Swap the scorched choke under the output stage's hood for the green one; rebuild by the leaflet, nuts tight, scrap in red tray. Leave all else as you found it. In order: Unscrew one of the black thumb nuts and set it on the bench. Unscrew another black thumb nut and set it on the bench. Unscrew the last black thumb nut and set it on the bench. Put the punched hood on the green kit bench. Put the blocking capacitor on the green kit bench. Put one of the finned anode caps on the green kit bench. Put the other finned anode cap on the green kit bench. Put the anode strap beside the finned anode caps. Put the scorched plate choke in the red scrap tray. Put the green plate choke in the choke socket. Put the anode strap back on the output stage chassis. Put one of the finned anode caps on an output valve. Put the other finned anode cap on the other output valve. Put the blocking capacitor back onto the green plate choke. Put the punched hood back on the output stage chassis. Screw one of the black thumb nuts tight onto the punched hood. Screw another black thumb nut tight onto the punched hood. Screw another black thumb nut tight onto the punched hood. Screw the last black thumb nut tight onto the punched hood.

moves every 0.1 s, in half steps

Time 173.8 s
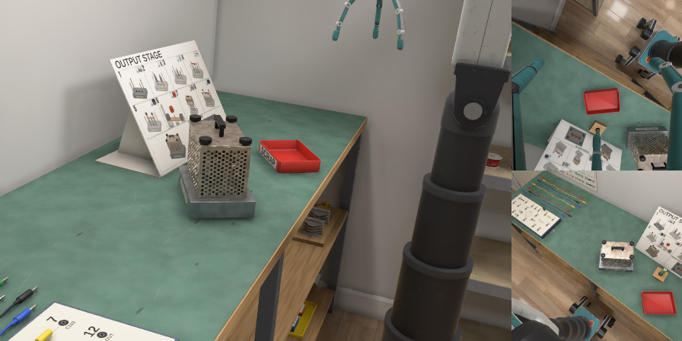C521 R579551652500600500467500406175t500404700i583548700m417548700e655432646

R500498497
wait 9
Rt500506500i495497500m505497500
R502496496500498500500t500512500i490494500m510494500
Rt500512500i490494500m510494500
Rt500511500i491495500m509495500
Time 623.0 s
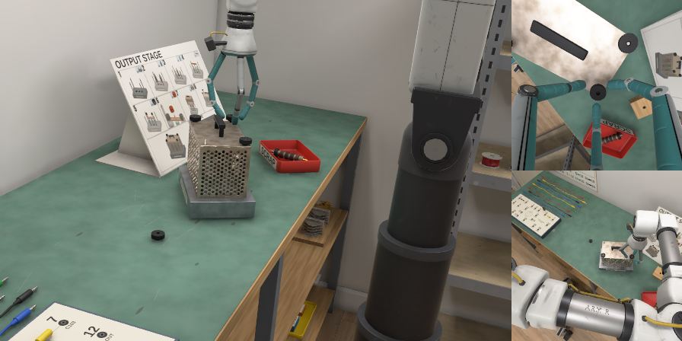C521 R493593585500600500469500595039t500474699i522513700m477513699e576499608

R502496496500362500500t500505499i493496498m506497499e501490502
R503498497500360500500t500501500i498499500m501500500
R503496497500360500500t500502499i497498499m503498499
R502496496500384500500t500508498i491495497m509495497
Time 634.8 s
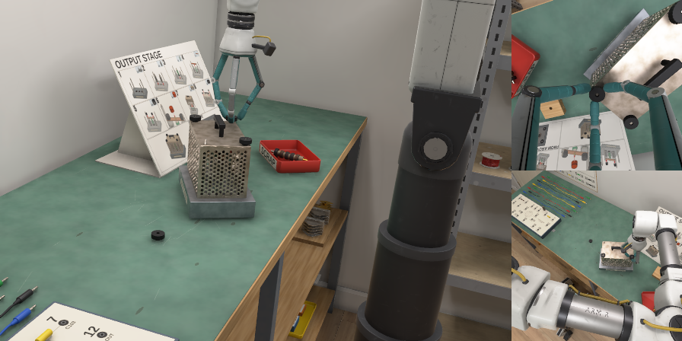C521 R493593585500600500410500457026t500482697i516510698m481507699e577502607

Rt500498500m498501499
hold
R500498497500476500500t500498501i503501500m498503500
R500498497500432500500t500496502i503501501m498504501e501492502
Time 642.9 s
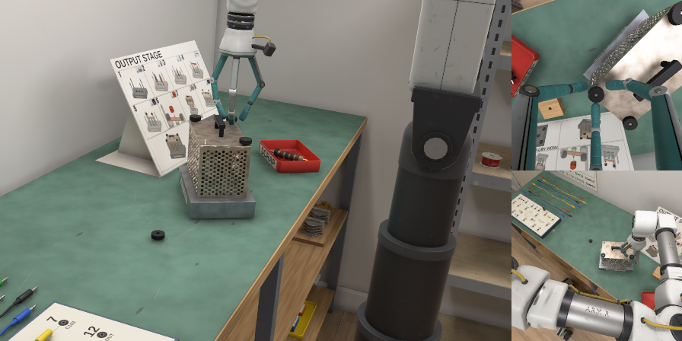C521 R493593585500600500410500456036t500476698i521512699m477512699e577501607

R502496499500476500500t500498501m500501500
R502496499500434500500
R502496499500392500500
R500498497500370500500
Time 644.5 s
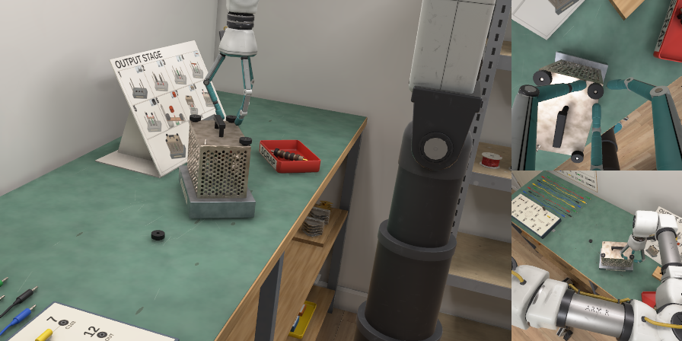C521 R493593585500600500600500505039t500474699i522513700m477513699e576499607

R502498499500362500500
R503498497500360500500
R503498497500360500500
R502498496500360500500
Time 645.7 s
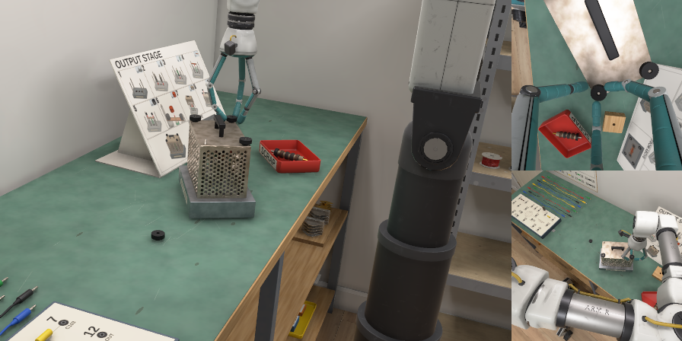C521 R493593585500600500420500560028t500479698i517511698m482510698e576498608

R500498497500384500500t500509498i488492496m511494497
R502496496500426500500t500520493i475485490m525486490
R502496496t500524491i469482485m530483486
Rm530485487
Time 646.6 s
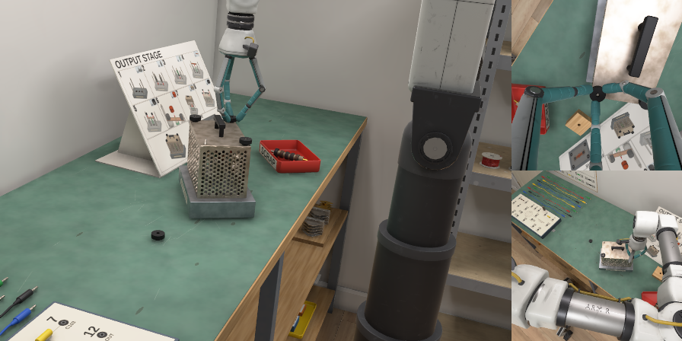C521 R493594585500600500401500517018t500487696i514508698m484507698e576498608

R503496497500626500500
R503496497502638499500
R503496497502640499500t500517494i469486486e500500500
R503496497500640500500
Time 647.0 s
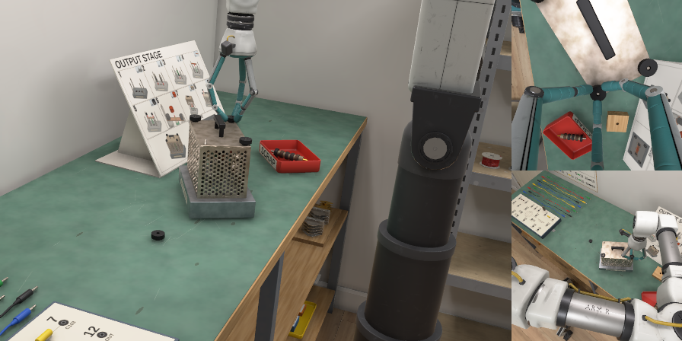C521 R493594585500600500439500579018t500486696i516506698m487509697e576499608

R503496497500640500500i467488486m527482487
R503496497500642500500
R503496497500642500500i466489486
R504496499500642500500
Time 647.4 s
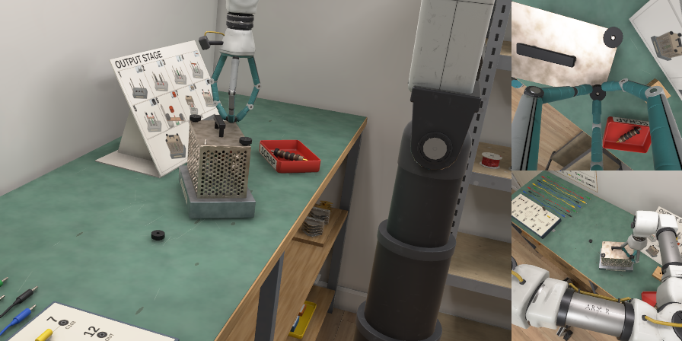C521 R492594585500600500516500599018t500486696i515506698m486508697e576499607

R506496498502640499500e503500500
R506496498502640499500
R506496498502642499500t500519493i467490486
R507496497500642500500
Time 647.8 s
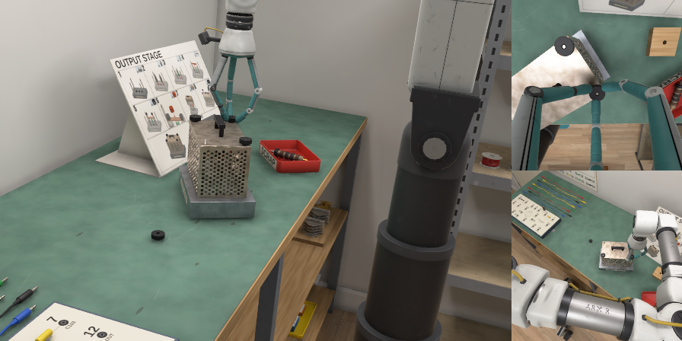C521 R492594585500600500583500556018t500485697i515507698m485507697e576499607

R507496497500642500500
R507496497500640500500e503500500
R506496495500640500500e503500500
R508496494500642500500e503498500
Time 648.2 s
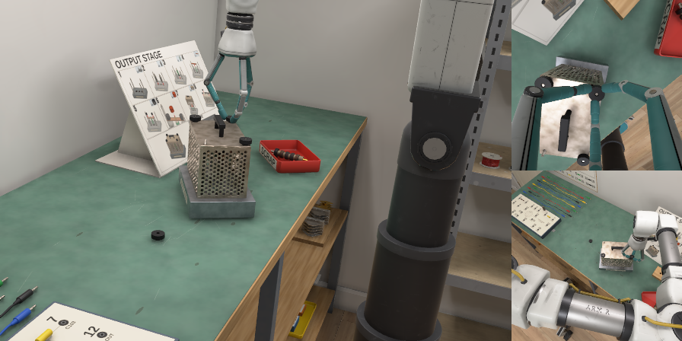C521 R492594585499600500598501478018t500485697i513508698m484505698e577500607

R508496494500642500500
R505496493499642498500
R505496493499640498500i470489487m531486486
R505496493499640498500
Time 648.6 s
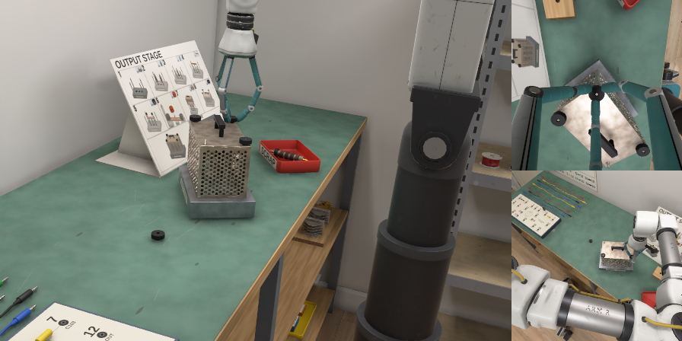C521 R493594585500600500550500414018t500485697i514506698m485507698e577500607

R505496493500642500500i468492486m529483486
R506496495500638500500i466495486m527480486
R502496496500468500500i465498486m524476486
R503496495i464500486m523473485
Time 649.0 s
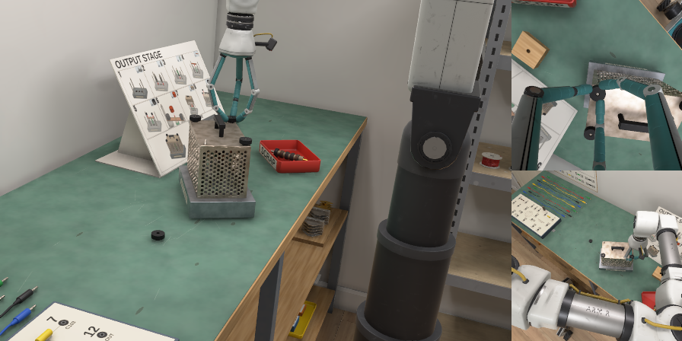C521 R492594586499600500486500401019t500486696i516502697m489513698e577501607

Ri464501486m522471485
hold
Ri467497487m528478485
R498496494500496500500t500511496i482495493m518487492
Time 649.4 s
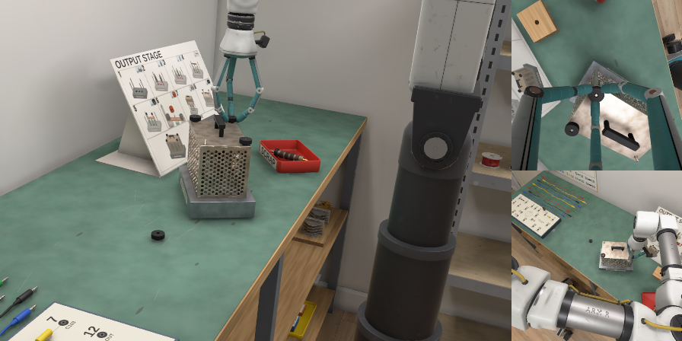C521 R493594586500600500526500404018t500486696i512507697m483507698e577501607

R499496493t500502499i497499499m504498499
R499496493500498500500t500499500i501500500m500501500
R501496492500496500500t500499500i501501500m499501500
R501488492t500499500i501502500m499501500
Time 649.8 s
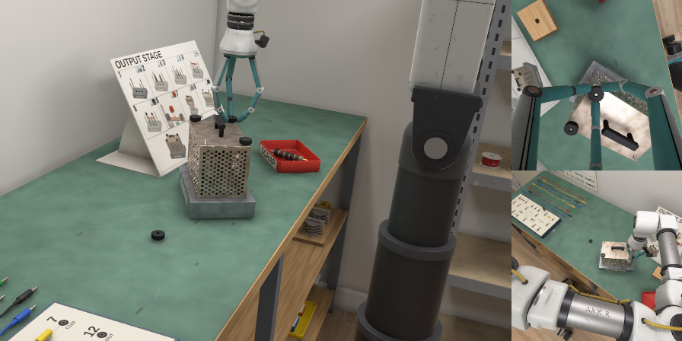C521 R493594585500600500528500404023t500483697i515506698m482508698e577501607

R501466492500500500500t500498500i502502500m498501500
R496446483501494502500t500498500i502502500m498502500
R487436459500478500500i503501500
R476444429500454500500t500497501i504503501m498502501
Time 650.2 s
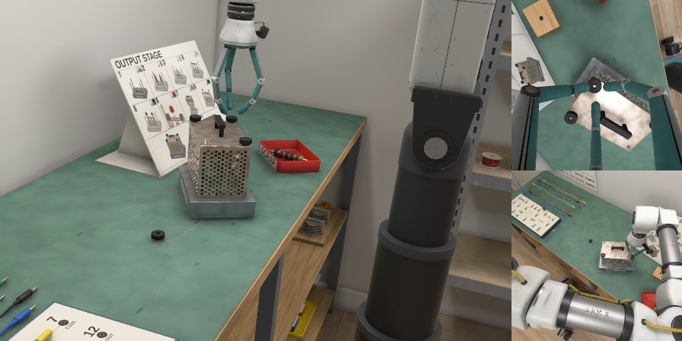C521 R492587583499600500532500405028t500480697i517509698m480510698e577500607

R464464401502432499500t500496502i505503501m498502501e437504492
R459484382502416499500t500495502i504503501m498502501e423510487
R457494373502408499500
R454496370500406500500i501501501
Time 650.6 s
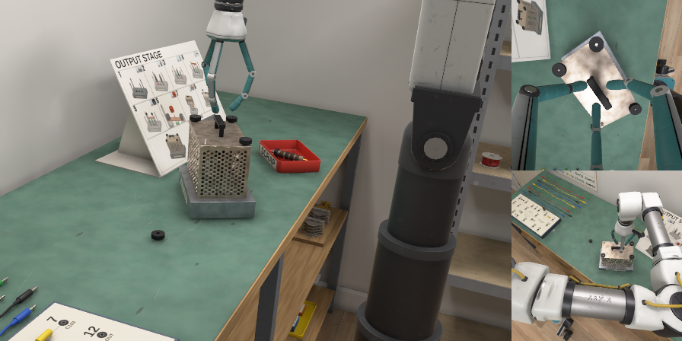C521 R485583565500600500569500428037t500475699i522512699m478512699e564501605

R456496369500406500500t500499500m500501500
R454496370500406500500
R456498369500406500500
R457498370500406500500
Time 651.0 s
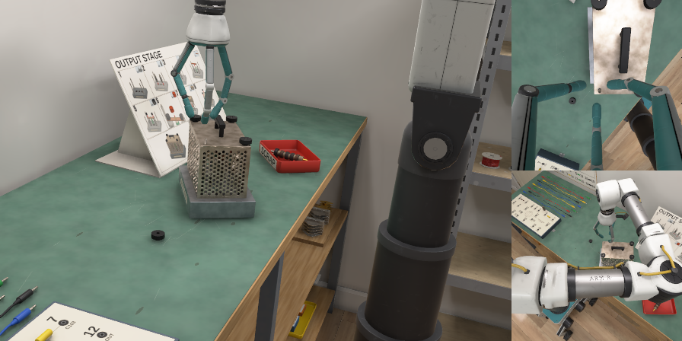C521 R477583544500600500597500476038t500474699i522512700m478513699e546505599

R454498370500406500500
R455502371500404500500e401506438
R457514373500404500500e405506433
R461536385500404500500
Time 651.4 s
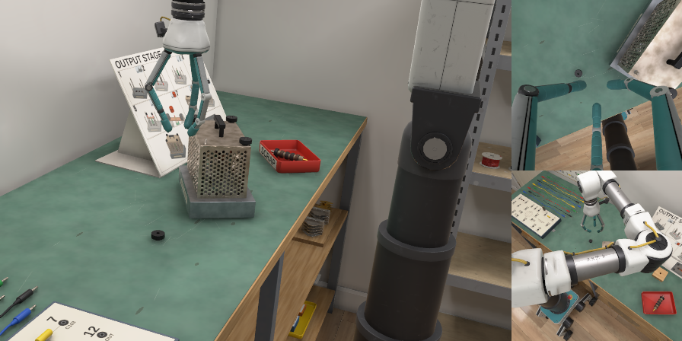C521 R469584522500600501595499531038t500474699i522512700m478513699e527507588

R471568410498412501500
R482598440498422501500
R493620469498436501500
R498628488498446501500
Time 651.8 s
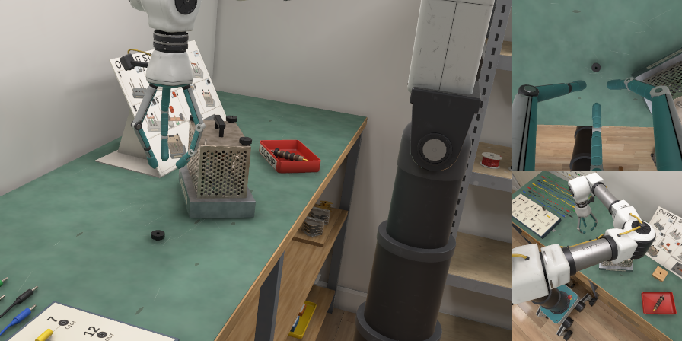C521 R465598510501600500570499571038t500474699i522512700m478513699e519513579

R500630497498454501500
R502620499498460501500
R503598497501466502500
R500568497500476503500
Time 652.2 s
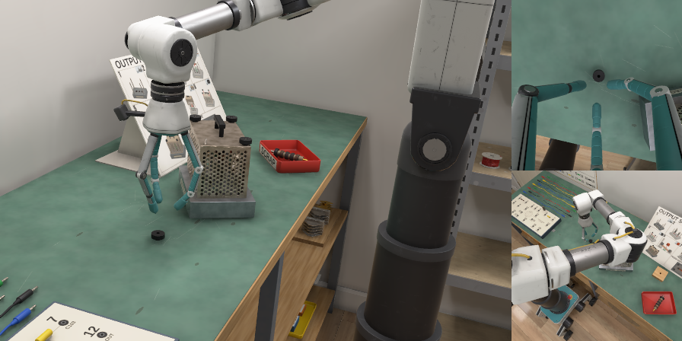C521 R465619510501600500550500586038t500474699i522512700m478513699e519521575

R502536496
R502514499
R502502499501498502500
hold
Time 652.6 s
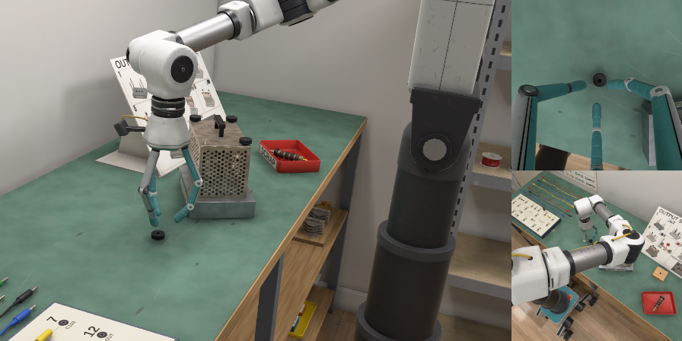C521 R465624510500600500545500589038t500474699i522512700m478513699e520523574

hold
R492508499500500500500
R484520500
R483534501499502498500
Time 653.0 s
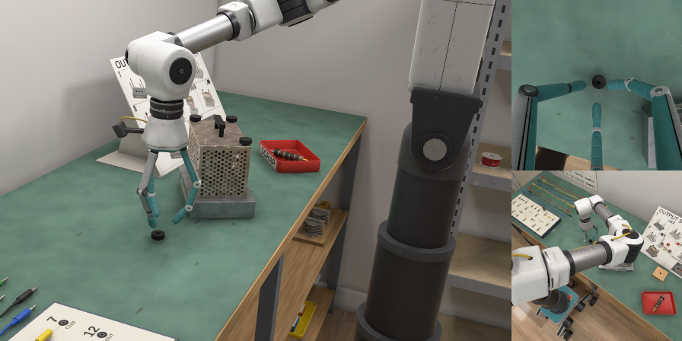C521 R463625510500600500545500589038t500474699i522512700m478513699e519524573

R489540499
R496540498
R500536497t500502500i497499500m502499500
R502524499t500507500i493496500m507496500
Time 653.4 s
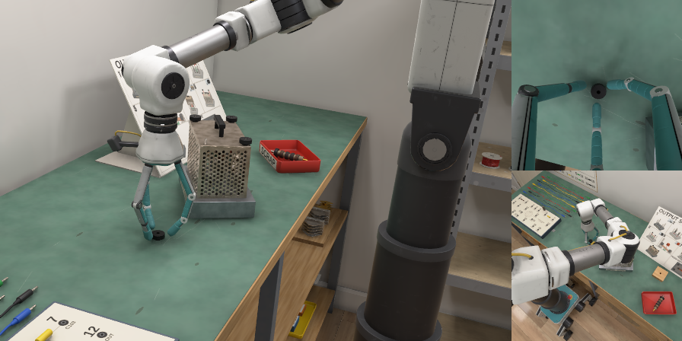C521 R462632510501600500546500589037t500475699i522512700m478513699e519527570

R500512497501502502500t500511500i490494500m510494500
R500502497501504502500t500501500i498499500m502499500
R502498496500504500500t500505498i492495497m507496497
R502498496500504500500t500509496i485492493m514492494
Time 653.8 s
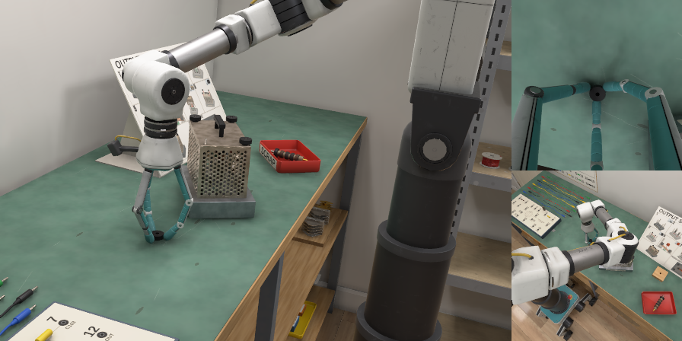C521 R462634510500600500547500588024t500481699i516508699m484509699e519528570

R500498497500504500500t500515495i479489492m520489492
hold
R502498499
Ri481489492
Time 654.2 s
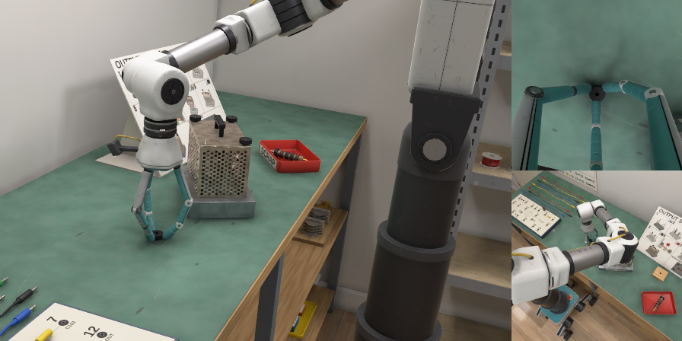C521 R462634510500600500549500587019t500484698i514508699m485507698e519528570

Rm519492493
hold
hold
hold
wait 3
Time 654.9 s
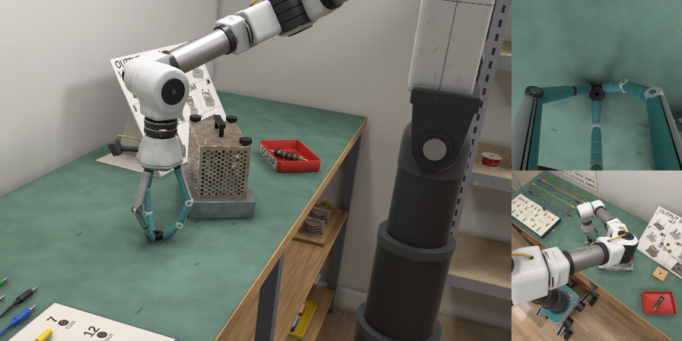C521 R462634510500600500549500587019t500484698i515507699m486507698e519528570

R502476499500490500500
R502448499500480500500
R500414497500468500500
R500390497500460500500
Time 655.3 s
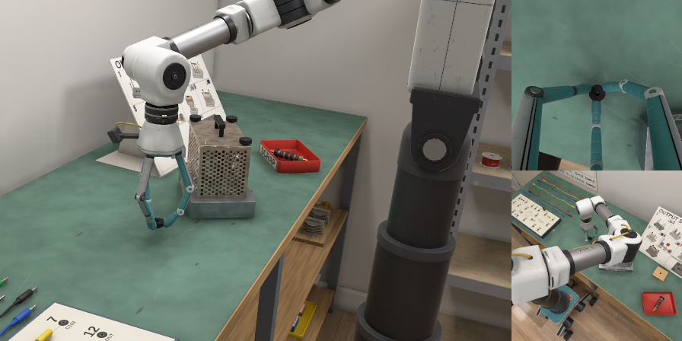C521 R462625510500600500538500593019t500484698i515507699m486507698e519525572

R500376497500454500500
R502368499500450500500
R502368499502450499500
R502368499502448499500i480490492m519493493
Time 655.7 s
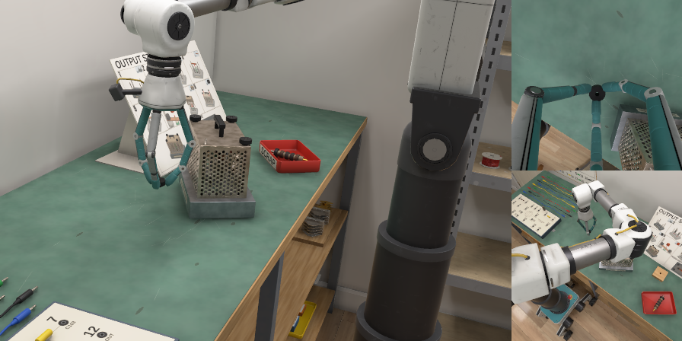C521 R462603511499600500510500600019t500484698i515507699m486507698e518513577

R505370503500440497500
R511376514500428497500
R522396534499408498500
R534424552500390500500
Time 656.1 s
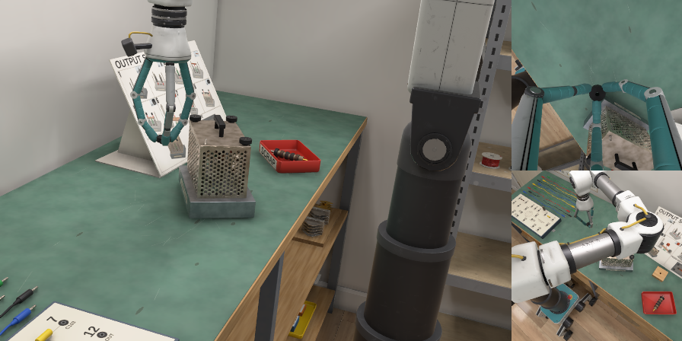C521 R464584514500600500466500594019t500484697i515507699m486508698e518502582

R545456569500378500500
R549478576502374499500
R551490579502372499500e575476558
R550496581502372499500e577476554
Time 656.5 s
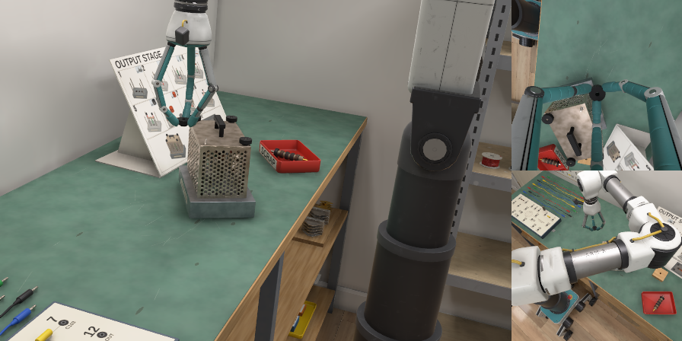C521 R472580527499600500412499547019t500484697i515507699m486508698e529497592

R551498579500374497500e580478551
R547498575500380497500
R540498563500398500500
R530498547500422500500t500511497i479491492m519492493
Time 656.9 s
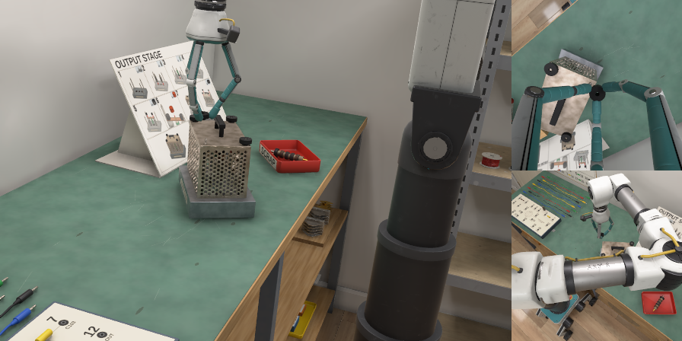C521 R479580540500600500402500482019t500484697i515507699m486508698e542493599

R519498526502452499500
hold
hold
hold
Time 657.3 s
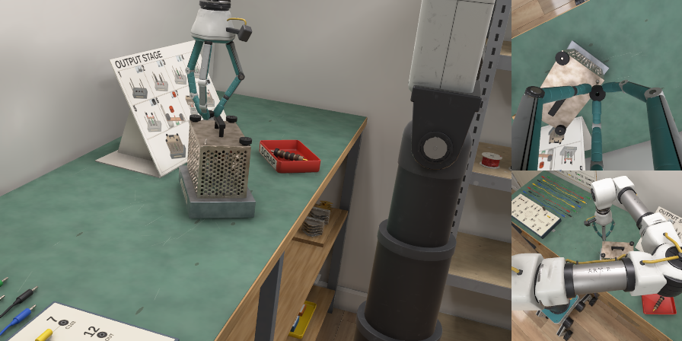C521 R481580542500600500405500468019t500485698i514508699m486508698e545493601

hold
hold
R502520496
R500544497
R500560497
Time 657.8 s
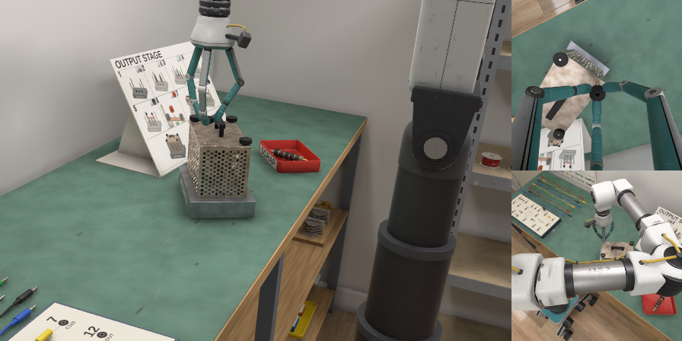C521 R481584542501600500405501468019t500485698i514508699m486508698e545494600

R500558497
R503548497m520493493
R503536497500500503500
R503520497
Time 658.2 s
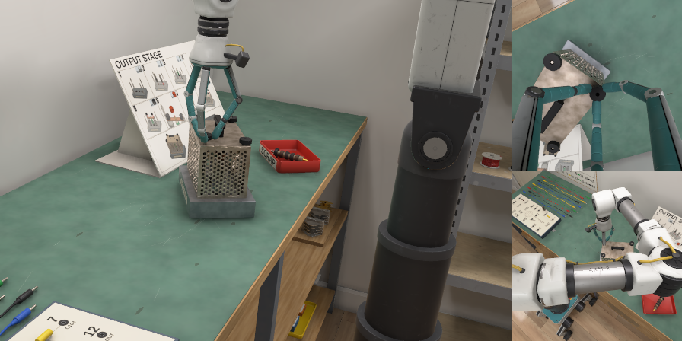C521 R481593542500600500405500468019t500485698i514508699m486508698e544498600

hold
hold
hold
R500500497500546500500
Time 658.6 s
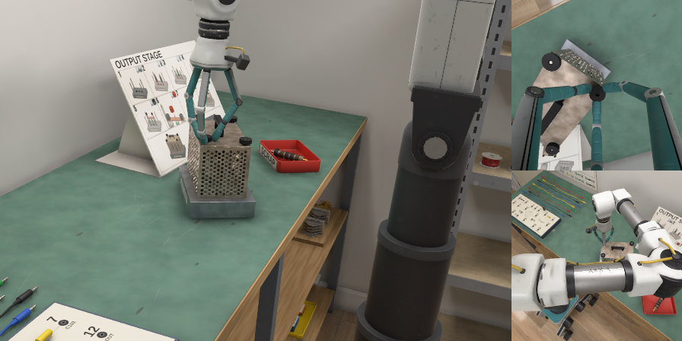C521 R481593543500600500405500469019t500485698i514508699m486508698e545499600

R500500497500590500500e504502502
R502500499500626500500
R502500499500636500500
R502500499500640500500t500510497i477494491m518488492
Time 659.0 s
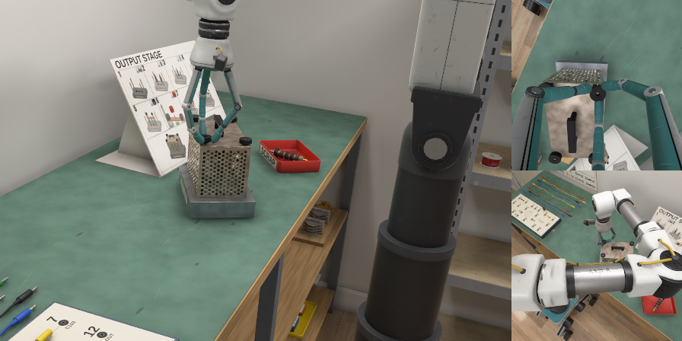C521 R481593542500600500407500536019t500485698i516505699m488511698e545499600

R503500500500642500500i477496492m517487493
R503500500500642500500
R504500502500642500500i476497492m516487493
R504500502500640500500e510506502
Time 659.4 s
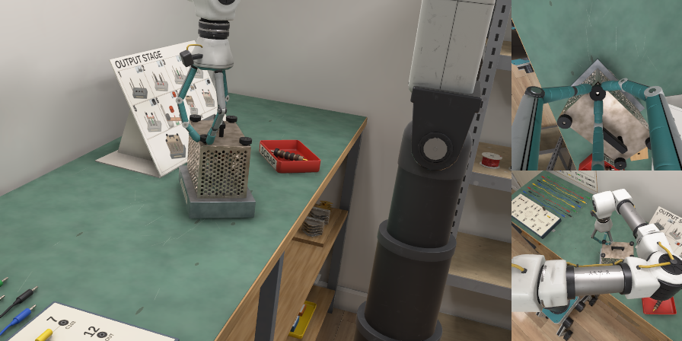C521 R481593542500600500462500593019t500485698i516506699m488510698e546502600

R506500501500640500500
R507500502502642499500i475498492m515487493
R508500501502642499500
R508500501502642499500
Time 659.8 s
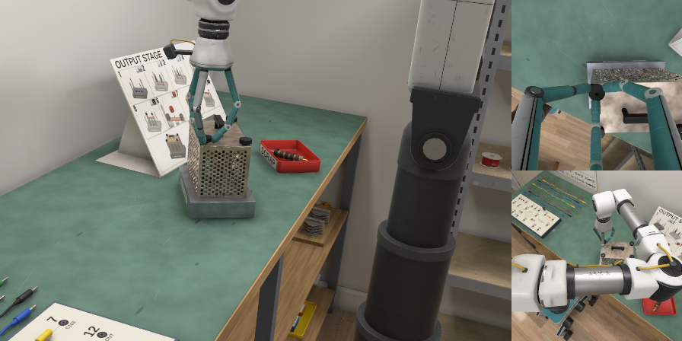C521 R481593542500600500541500591019t500484698i514508699m486506698e547503600

R509500498500640500500t501512496i477495491m517492493
R509500498500640500500t501512496i478493492m519494493
R510500497500640500500
R509500495500640497500e504510499
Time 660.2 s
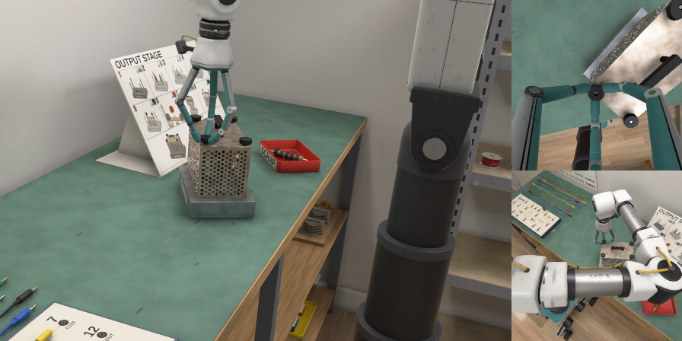C521 R481593543499600500595501532019t500483698i513508698m485505698e548506600

R509500495500642497500
R508500494500642497500i480493492m519495493
R508500494502640499500
R508500494500640500500
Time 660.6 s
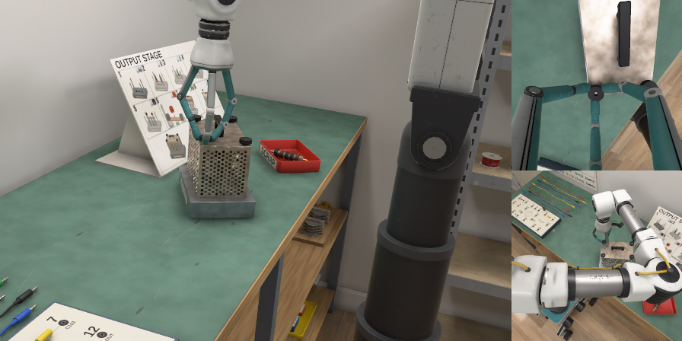C521 R481593542499600500588501453019t500483698i513507698m485505698e549508599

R506500495500640500500
R505500493499640498500e504512499
R505500493499640498500i481492493m521496493
R503500495499640498500
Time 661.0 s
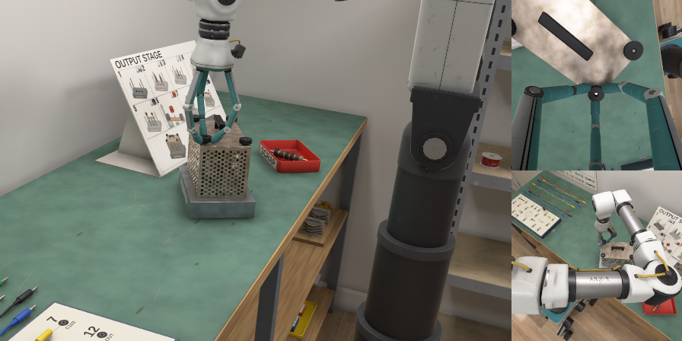C521 R481593542499600500527500404019t500483698i513507698m485507698e549511599

R503500495499640498500
R502500493499640498500
R502500493500634500500t500509498i485496495m515493495
R502500493500598500500t500503499i495499498m505497498
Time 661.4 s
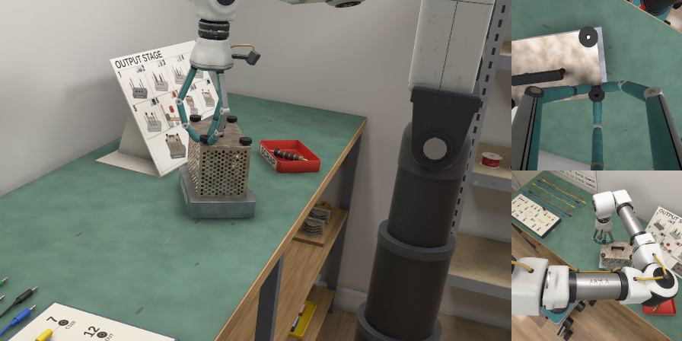C521 R481593542499600500450500413019t500484698i514506698m486509698e550514598

R503500495500554500500t500499500i500501500m499499500
R502500496t500498500i500501500m498500500
Rt500498500i501502500m498500500
Rt500497500i502502500m498500500
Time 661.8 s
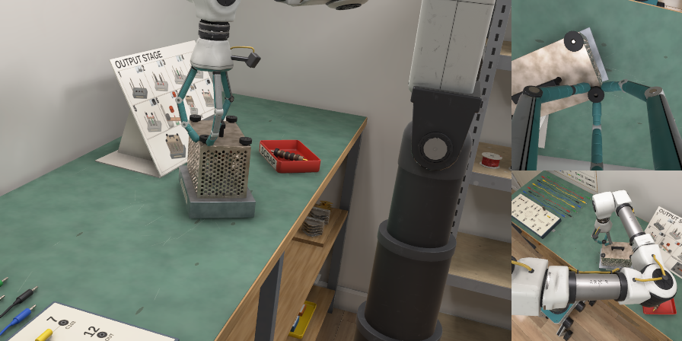C521 R481594542500600500438500422024t500481698i515507698m483510698e550515598

Rt500495500i506504500m496502500
Rt500495501i506505501m496502501
Rt500496501i505504501m496502501
R502496496500476500500t500497501i503503501
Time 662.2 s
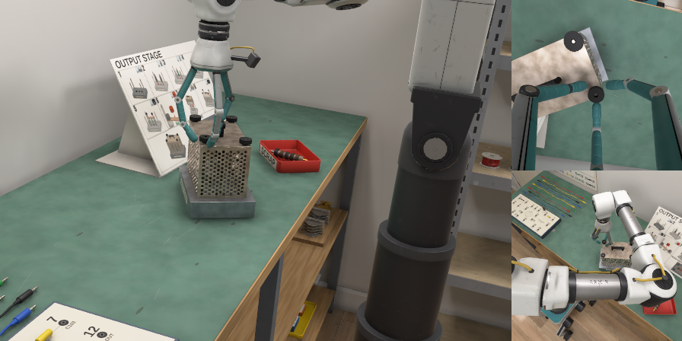C521 R481594542500600500438500421036t500476699i521512699m479512699e550515598

R502496496500434500500e499482506
R502496499500394500500m499501500
R502498499500370500500
R502498499500362500500
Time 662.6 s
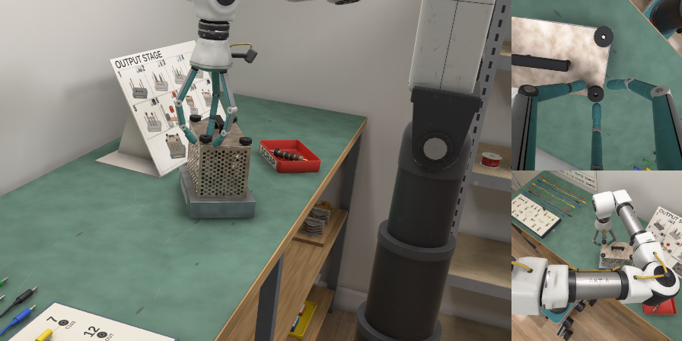C521 R481594542500600499493499400038t500475699i522513699m478513699e549512598

R503498497500360500500
R502496496501360502500
R500496497501362502500
R500496497501362502500
